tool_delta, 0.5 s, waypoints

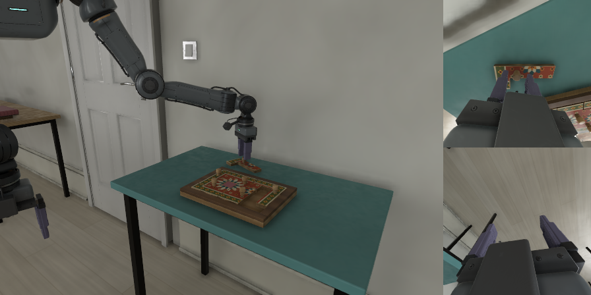R -426 368 488, 0 100 0, -77 0 -64, 94. L 95 387 1073, 0 100 0, 38 0 -92, 38. Base. Camera 434, 0 32 95, 100 0 0

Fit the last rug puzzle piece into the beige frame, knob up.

L500499517
